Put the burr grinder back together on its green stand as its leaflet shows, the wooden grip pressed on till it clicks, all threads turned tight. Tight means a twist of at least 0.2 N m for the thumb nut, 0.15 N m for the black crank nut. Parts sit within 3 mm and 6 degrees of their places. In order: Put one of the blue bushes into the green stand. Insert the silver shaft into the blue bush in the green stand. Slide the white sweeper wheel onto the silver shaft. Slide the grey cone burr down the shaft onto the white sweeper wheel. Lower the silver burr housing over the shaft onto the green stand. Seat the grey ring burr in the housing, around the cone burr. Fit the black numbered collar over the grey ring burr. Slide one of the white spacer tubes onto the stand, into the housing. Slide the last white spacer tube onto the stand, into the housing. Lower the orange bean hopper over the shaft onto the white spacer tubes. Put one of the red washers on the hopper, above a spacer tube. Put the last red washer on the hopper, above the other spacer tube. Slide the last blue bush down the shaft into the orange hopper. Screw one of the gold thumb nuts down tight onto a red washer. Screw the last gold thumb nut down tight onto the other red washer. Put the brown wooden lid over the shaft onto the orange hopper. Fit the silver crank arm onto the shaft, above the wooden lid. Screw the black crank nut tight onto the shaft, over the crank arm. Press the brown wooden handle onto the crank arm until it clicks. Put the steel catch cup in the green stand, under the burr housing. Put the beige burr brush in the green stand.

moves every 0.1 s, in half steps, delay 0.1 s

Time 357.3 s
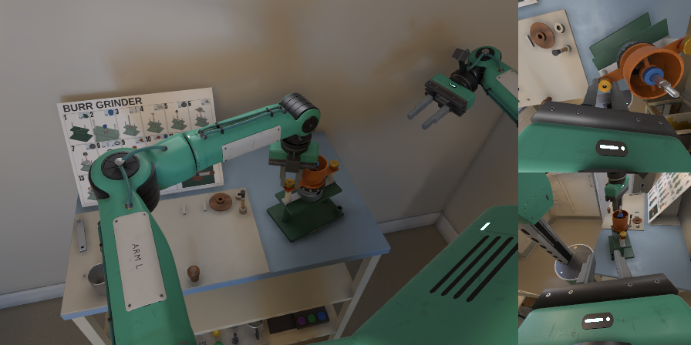C545 R607631434425547454447497585036e669616368 L529664408501600501598500479024e453608352

L497498499500562500500
L497498499500522500510
L497498499500504500508
hold
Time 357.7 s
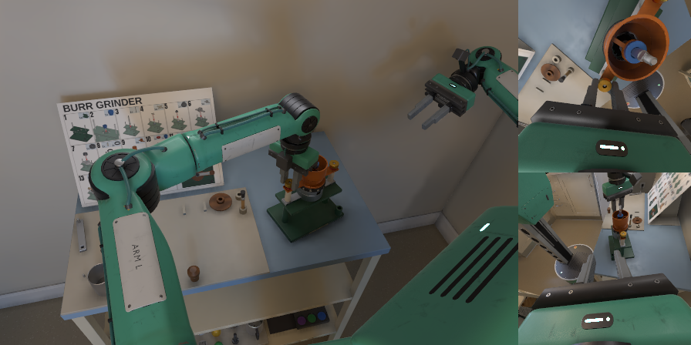C545 R607631434425547454447497585036e669616368 L529664408501600501576500435028e453609352

L500498496
L500498496500492500500
L498498496500454500500
L498498496502412499500
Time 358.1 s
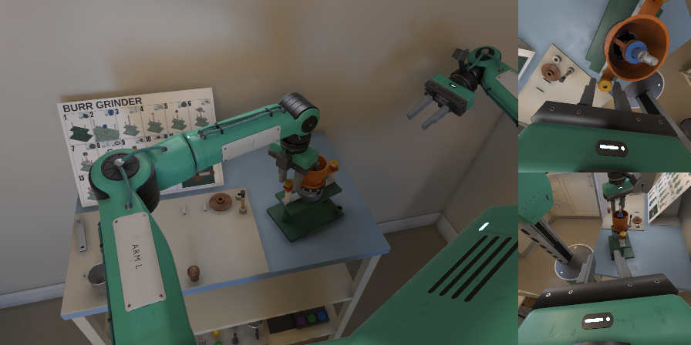C545 R607631434425547454447497585036e669616368 L529664408501600501578500437032e453609352

L499498498502394499500e505494502
L499498498500392500500
L499496498500392500500
L498498496500390500500e504492500
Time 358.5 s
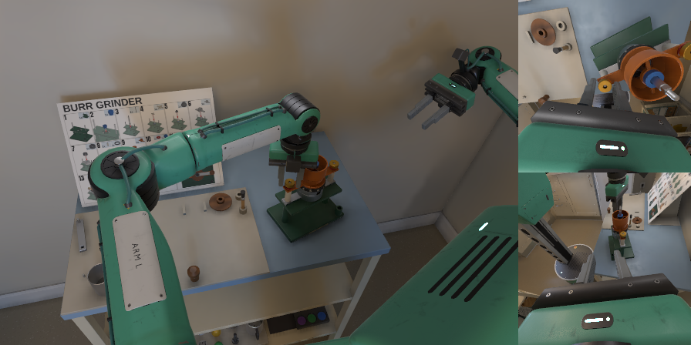C545 R607631434425547454447497585036e669616368 L529664408500600501600499505032e453607352

L496500497499390498500
L498498496501392497500e505492502
L498498496500392500500
L498498496500392500500
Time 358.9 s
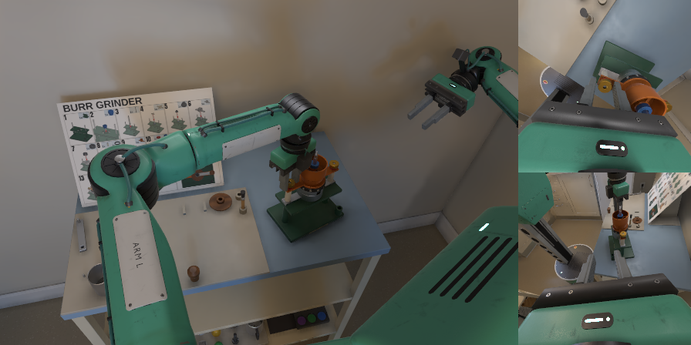C545 R607631434425547454447498585036e669616368 L529664408501600501564499577032e453606352

L499498498500390500500e504494500
L497498499500390500500
L499498498500392500500e506486499
L498498496501390497500
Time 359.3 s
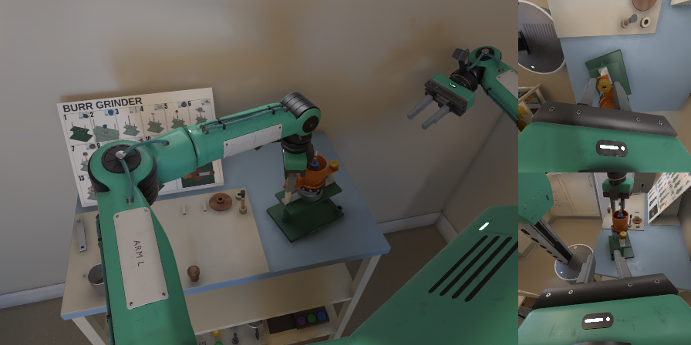C545 R607631434425547454447497585036e669616368 L529664408500600501487499599032e454604352

L496496497502392499500
L496498497499392498500e504492500
L499498498499390498500
L499498498500390500500e510490502
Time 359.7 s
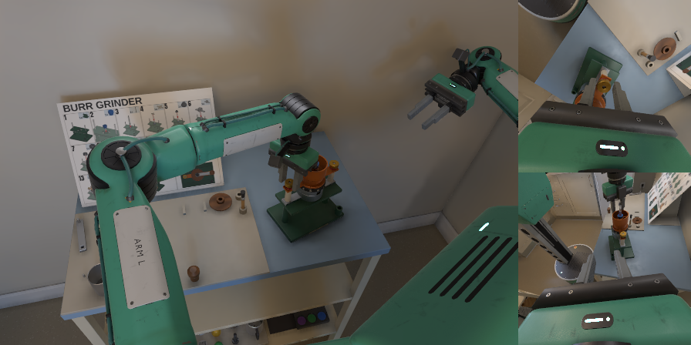C545 R607631434425547454447497585036e669616368 L529664408500600501418500558032e454601352

L498498496500390500500
L498498496502390499500e506486499
L498498496501392497500
L499498498499392498500e509486500
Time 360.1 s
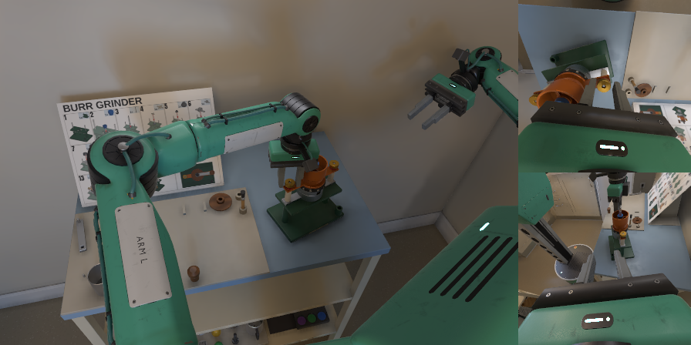C545 R607631434425547454447497585036e669616368 L529664408500600501403500478032e455598351

L499498498499390498500
L499498498500390500500
L498498496500392500500e511484499
L498498496502392499500
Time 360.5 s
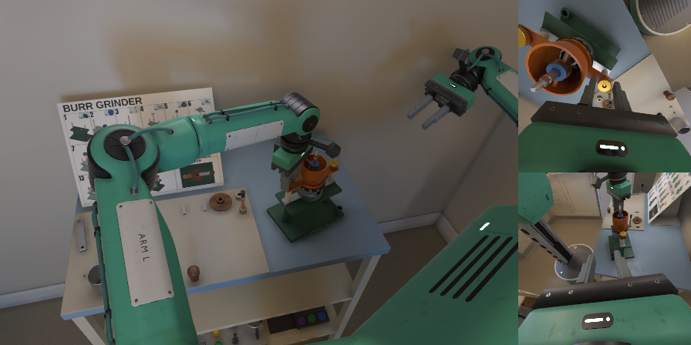C545 R607631434425547454447497585036e669616368 L529664408501600500450501413032e456594351

L498498496502390499500
L498498496500398500500e511484499
L499496498500438500500
L499498498500478500500
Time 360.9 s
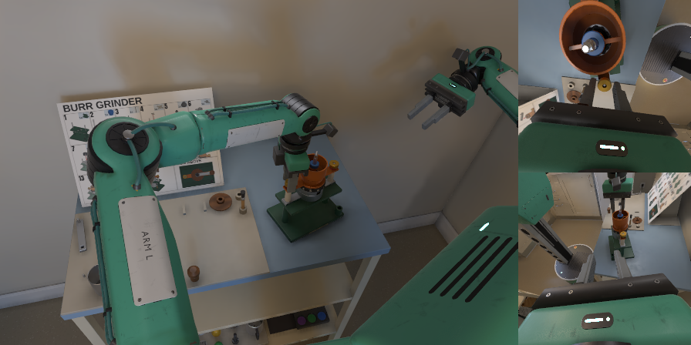C545 R607631434425547454447497585036e669616368 L529664408500600501528501404032e458590350

hold
hold
L498498496502502499468
L498496496
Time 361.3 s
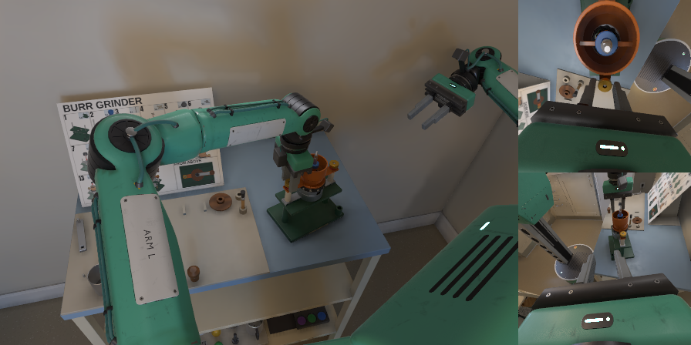C545 R607631434425547454447497585036e669616368 L529664408500600501538501407032e458589350

hold
L499496498
hold
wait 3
L499496498500546500500
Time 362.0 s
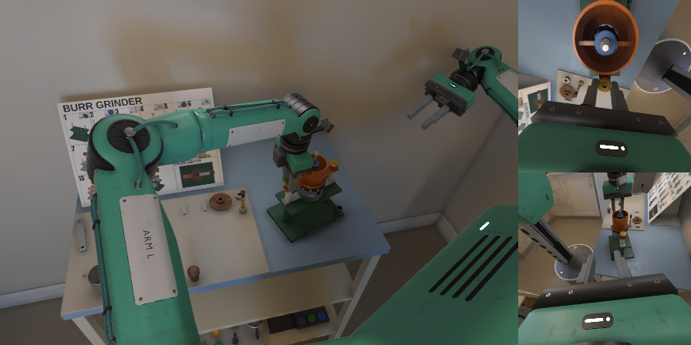C545 R607631434425547454447497585036e669616368 L529664408501600501537501407025e458589350

L499496498500592500500e498520505
L499496498500608500500
L498496496500608500500
L498496496500608500500e498520505
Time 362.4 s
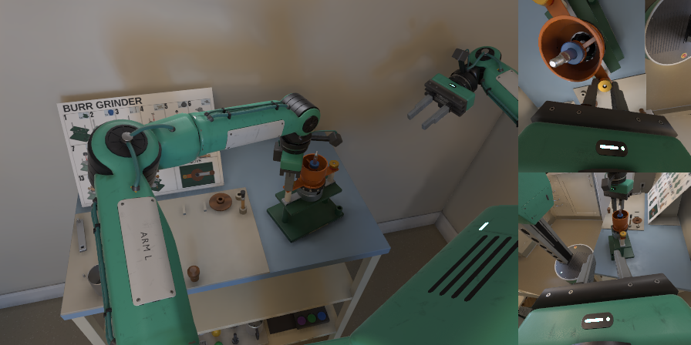C545 R607631434425547454447498585036e669616368 L529664408501600501473501404025e457592350

L498496496500610500500
L500496496500610500500
L498496496500608500500e500518504
L497496495500608500500
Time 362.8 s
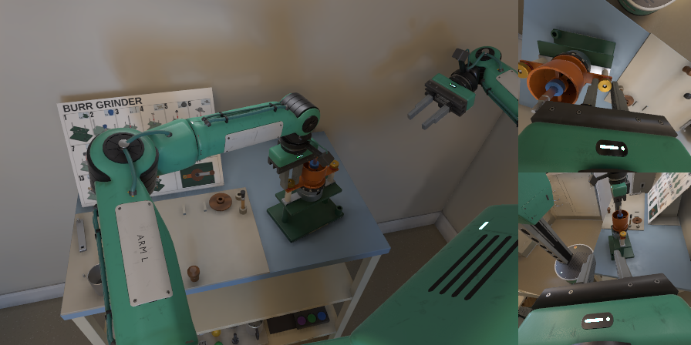C545 R607631434425547454447498585036e669616368 L529664408501600501411501455025e455597351

L497496495501610502500
L497496495499608503500e502516504
L497496495499610503500
L496496496499608503500e504514504
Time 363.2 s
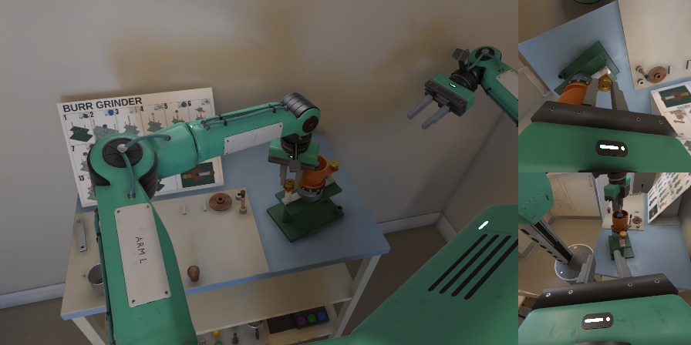C545 R607631434425547454447498585036e669616368 L529664409501600501406500535025e454600351

L496496496501608502500
L496496496501610502500e502514504
L496496496499610503500
L494496496499610503500e504510503
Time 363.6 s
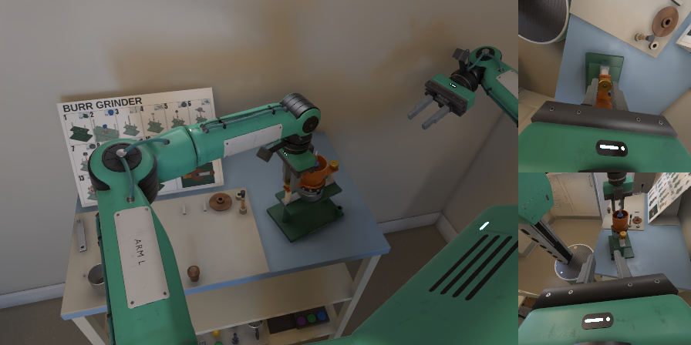C545 R607631434425547454447497585036e669616368 L529664408501600501462499593025e454603352

L494496496501608502500
L494496496501610502500e501510502
L495496498501608502500
L495496498501608502500e504508503
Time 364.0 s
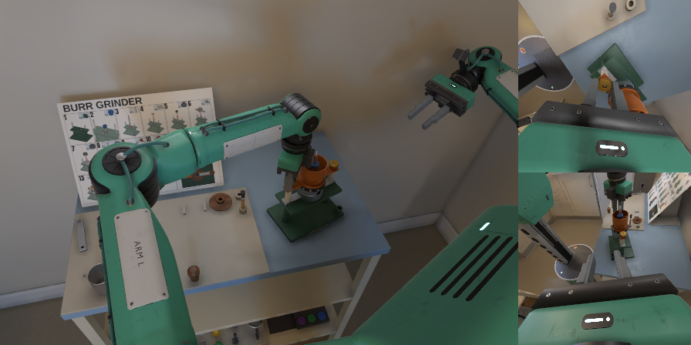C545 R607631434425547454447497585036e669616368 L529664408501600501543499590025e454605352

L495496498501608502500
L495496498501610502500e504508503
L495496498501608502500
L496496500501610502500e504510503
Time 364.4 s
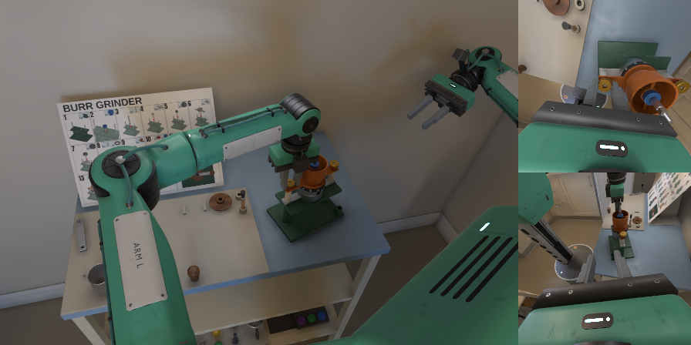C545 R607631434425547454447497585036e669616368 L529664408500600501595499530025e453607352

L497496499500608500500
L497496499500608500500e506506504
L497496499500602500500
L497496499502562499500
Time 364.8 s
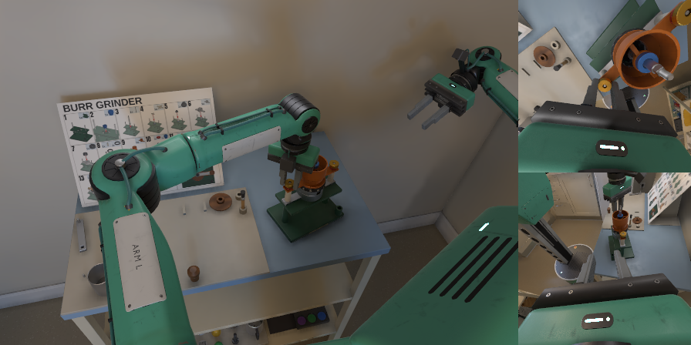C545 R607631434425547454447497585036e669616368 L529664408501600501587500451024e453609352

L497496499502522499510
L497496499502504499508
hold
hold
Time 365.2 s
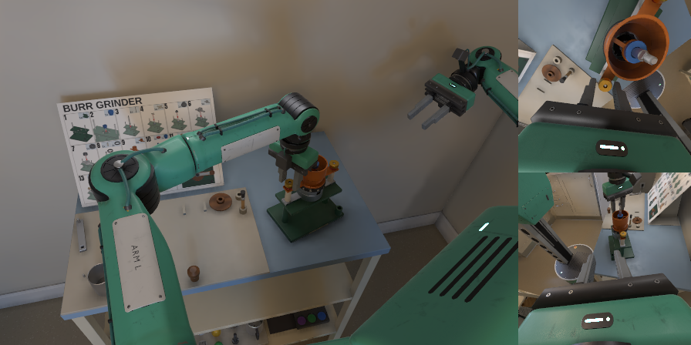C545 R607631434425547454447497585036e669616368 L529664408501600501576500435032e453610352

L500500496500490500500
L500500496500450500500e508492503
L498498496500408500500
L499496498500388500500
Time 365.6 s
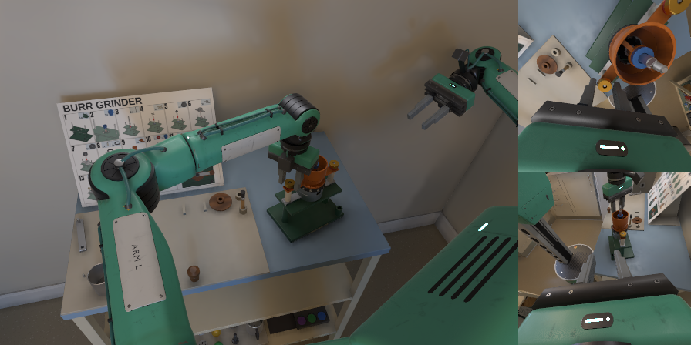C545 R607631434425547454447498585036e669616368 L529664408501600501590500457032e453609352

L499498498500386500500e505498502
L497498499500386500500
L496498497502386499500e502490499
L498500496502384499500
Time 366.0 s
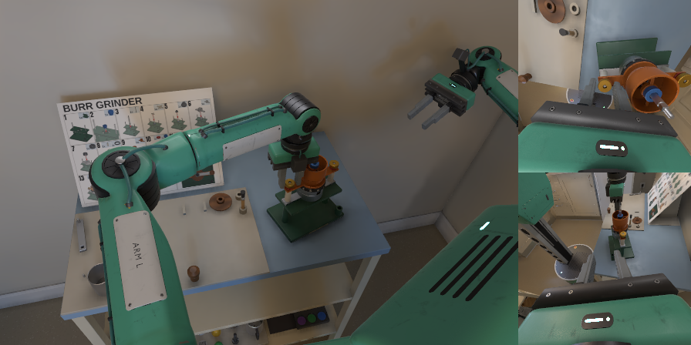C545 R607631434425547454447497585036e669616368 L529664408500600501591499540032e453607352

L498498496499384498500e504490500
L498498496499386498500
L499496498500386500500
L499498498500384500500e507492501
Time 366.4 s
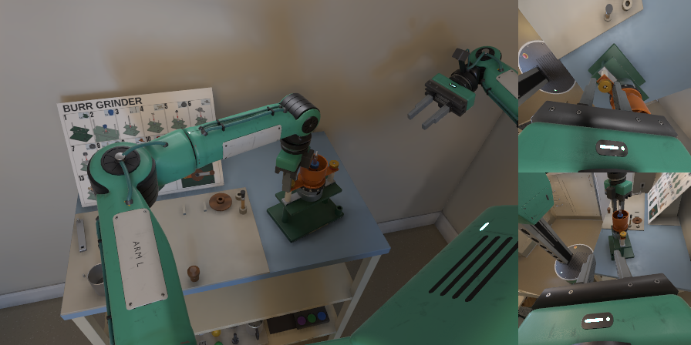C545 R607631434425547454447497585036e669616368 L529664408500600501528499596032e453605352

L499498498500384500500
L498498496501384497500
L496498497501386497500e504488500
L496498497500386500500
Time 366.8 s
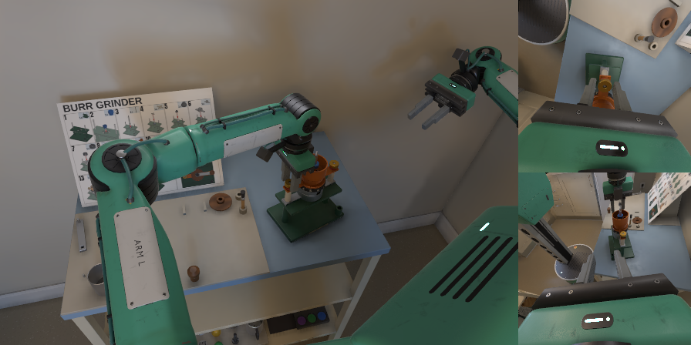C545 R607631434425547454447497585036e669616368 L529664408501600501444499583032e454603352

L499496498500386500500
L501498497499384498500e507492501
L499498498499384498500
L498498496500384500500e506486499
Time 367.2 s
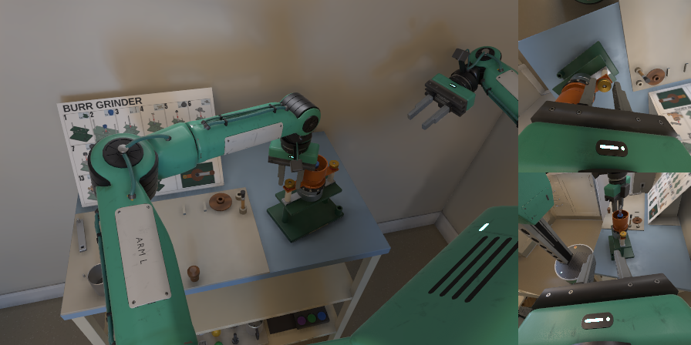C545 R607631434425547454447497585036e669616368 L529664408500600501401500511032e455600352

L498498496502384499500
L498498496502384499500e506486499
L498498496499394498468
L499496498499434498500
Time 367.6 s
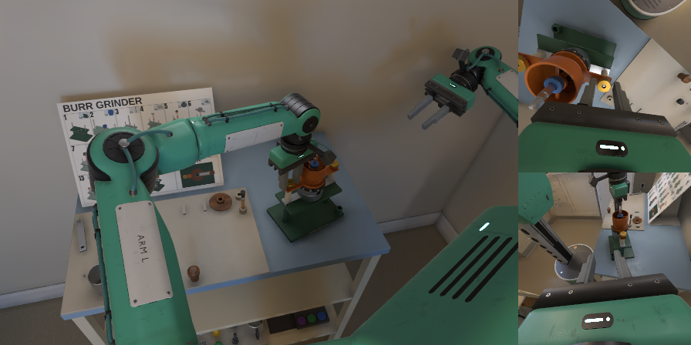C545 R607631434425547454447497585036e669616368 L529664408500600501427501431029e455596351

L496498497500476500500
hold
hold
hold
L496498497500546500500e504506503
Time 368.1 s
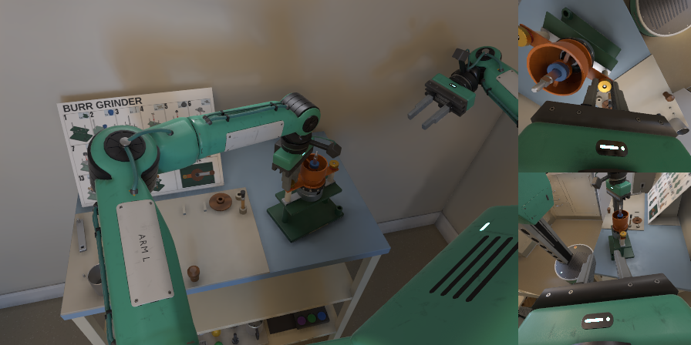C545 R607631434425547454447497585036e669616368 L529664408501600501443501418025e456595351

L496498497500590500500
L496498497501604502500
L496498497501606502500e500518504
L496498497500604500500
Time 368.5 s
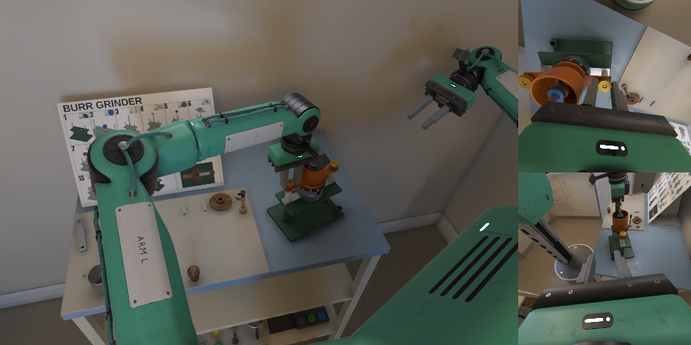C545 R607631434425547454447498585036e669616368 L529664408501600501405501468025e455598351

L496498497500606500500e502512504
L496498497501606502500
L496498497501604502500
L496498497501606502500e502514504
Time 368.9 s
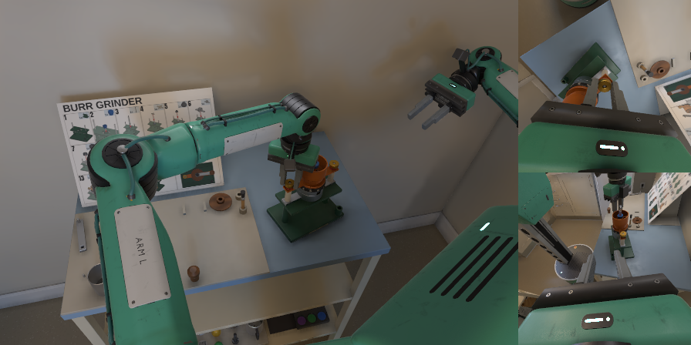C545 R607631434425547454447497585036e669616368 L529664408501600501411500546025e454600352

L496498497501604502500
L496498497501606502500
L496498497501606502500e501512502
L496498497501606502500
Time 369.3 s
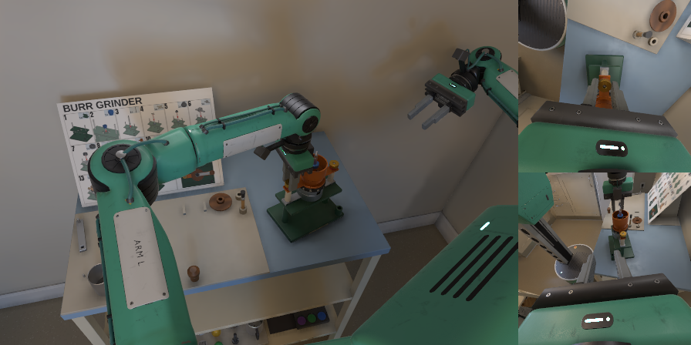C545 R607631434425547454447497585036e669616368 L529664408501600501470499596025e454604352

L496498497501606502500e504510503
L496498497501608502500
L496498497501600502500e504508503
L496498497501576502500
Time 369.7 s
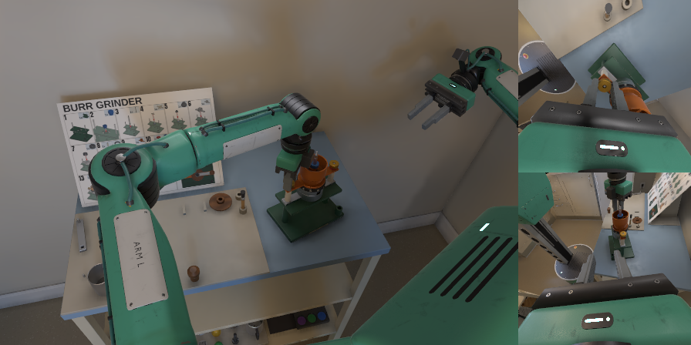C545 R607631434425547454447498585036e669616368 L529664408500600501547499588025e454606352

L498498496500552500500
L498498496500484500500
hold
hold
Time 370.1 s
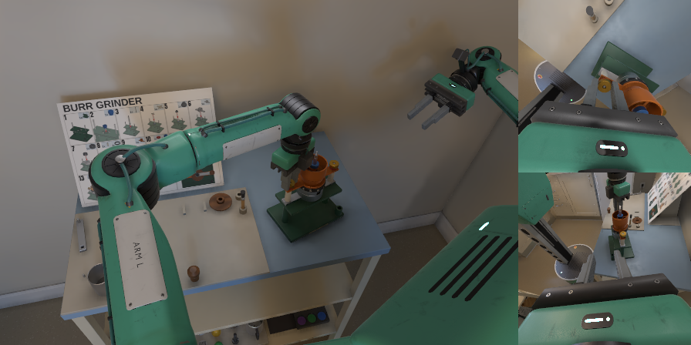C545 R607631434425547454447497585036e669616368 L529664408500600501560499580025e453606352

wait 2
L498498496500502500500
L498498496500504500500
L498498496500504500500
L498498496500504500500
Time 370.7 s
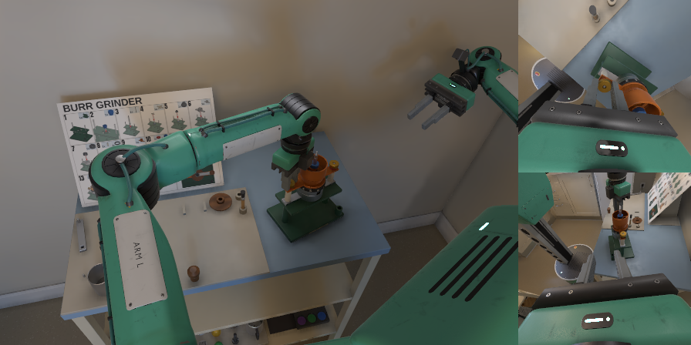C545 R607631434425547454447497585036e669616368 L529664408500600501560499580024e454606352

hold
hold
L500498496500502500511
hold
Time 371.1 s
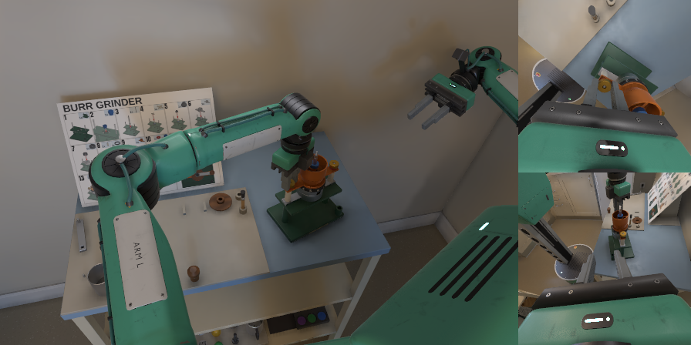C545 R607631434425547454447497585036e669616368 L529664408500600501561499579024e453606352

hold
hold
L497488499
L497468499e504482498
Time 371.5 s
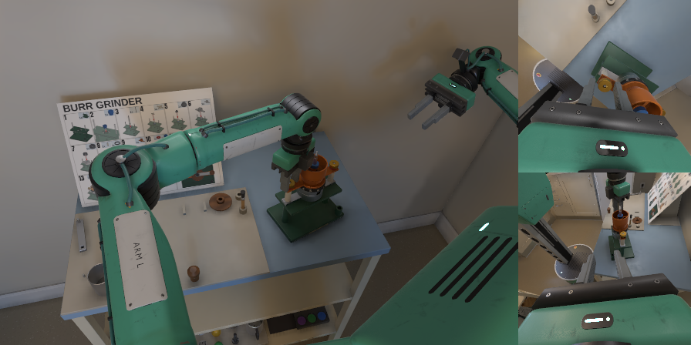C545 R607631434425547454447497585036e669616368 L529664408500600501561499579035e454606352

L487464502
L468476507
L444508517499500498493
L420540527
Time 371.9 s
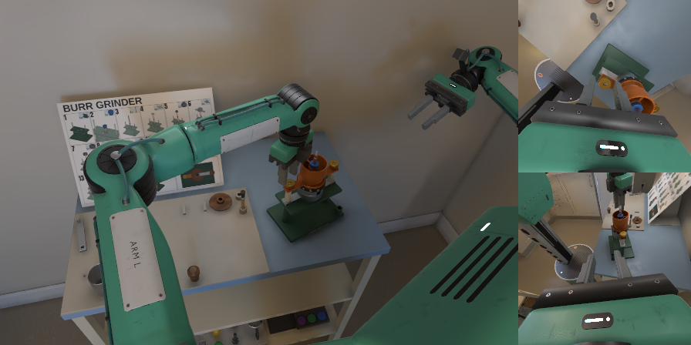C545 R607631434425547454447497585036e669616368 L526659409500600501561499579035e452603351

L408562531e460536487
L408564531e464534487
L410562530e465536484
L408562531e471540488
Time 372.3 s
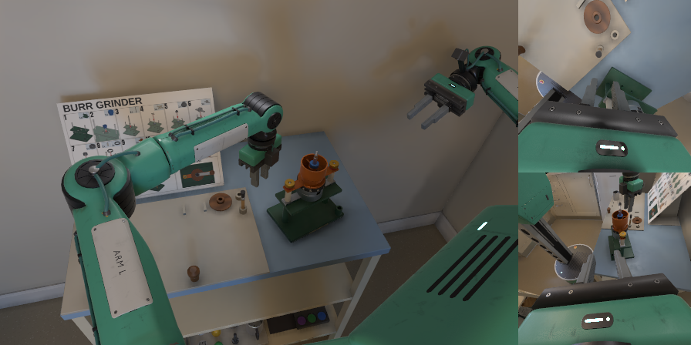C545 R607631434425547454447498585036e669616368 L507670416501600500561499579028e443610348

R498496496 L412564529e476540488
L413566528502502499500e483536493
L430560522
L455548514
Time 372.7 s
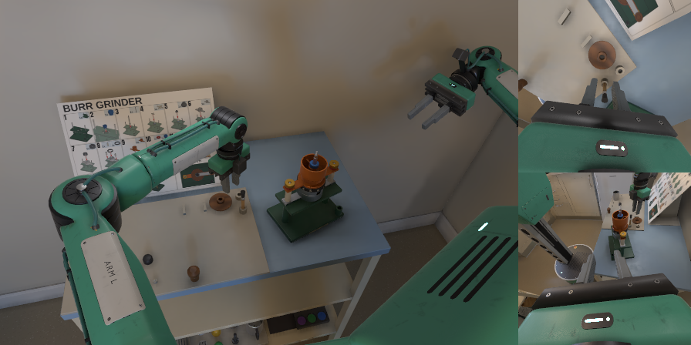C545 R607631434425547454447497585036e669616368 L488685422501600501562499578028e437618344

L480532505501500502500
L493514499
L499500498
hold
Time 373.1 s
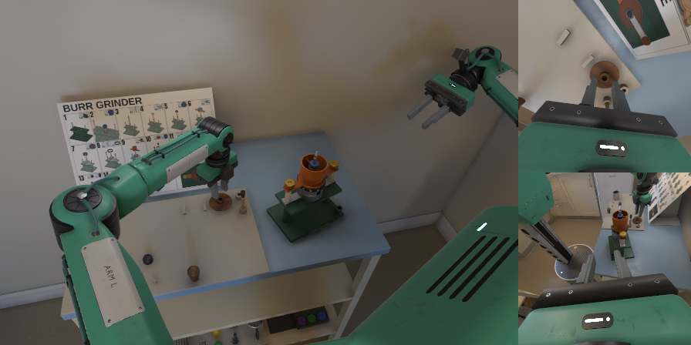C545 R607631434425547454447497585036e669616368 L482693424500600501562499578028e436622344

hold
hold
hold
L501496497
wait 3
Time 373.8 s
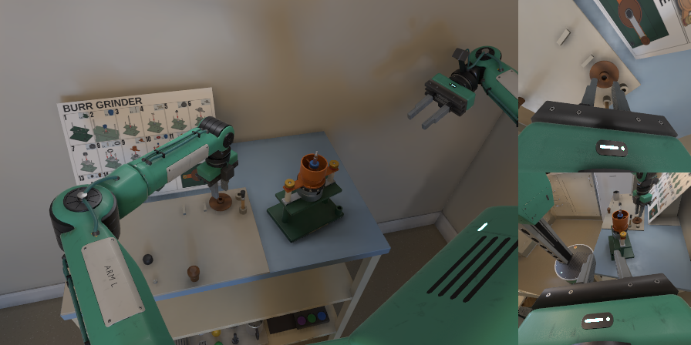C545 R607631434425547454447497585036e669616368 L482693424500600501562499578028e436622344

L498520496
L498540496
L498542496
L497530499
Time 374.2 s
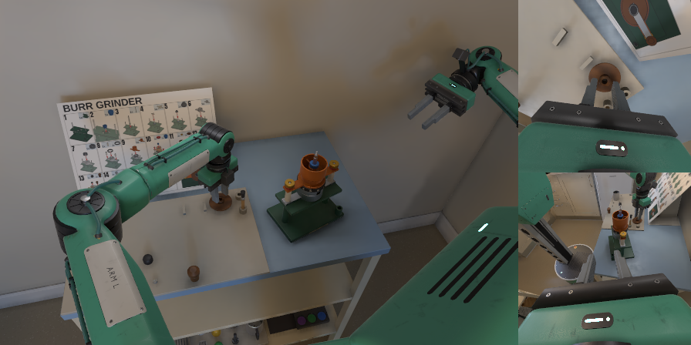C545 R607631434425547454447497585036e669616368 L482698424500600501562499578028e436624344

L497514499
hold
hold
L501498497500500500472
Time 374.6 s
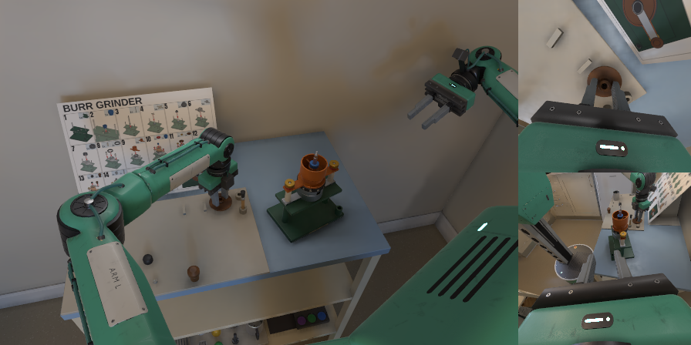C545 R607631434425547454447497585036e669616368 L482701424500600501562499578028e437627344

hold
hold
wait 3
L498478496
L498454496
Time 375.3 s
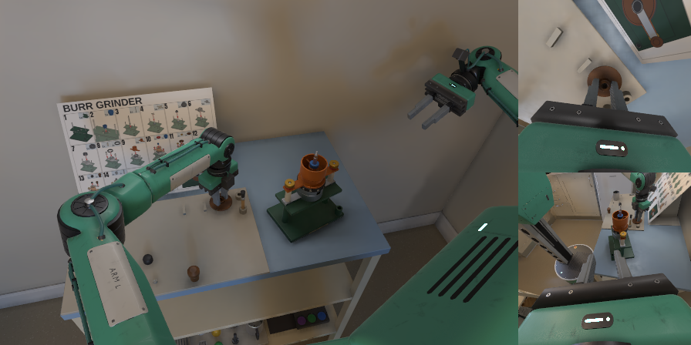C545 R607631434425547454447497585036e669616368 L482701424500600501562499578023e437627344

Re492500506 L507426496e502462504
Re490500507 L520408495e507452505
L540400491e520452512
L562402489e531456518
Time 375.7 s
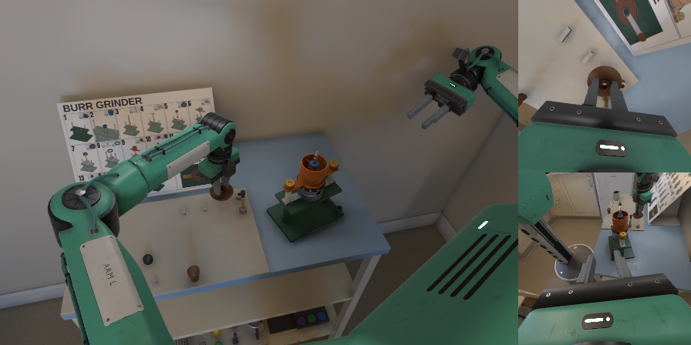C545 R607631434425547454447497585036e669616368 L484687424500600501562499578023e436619344

L579408487e539456519
L585418486
L589422486
L589422486
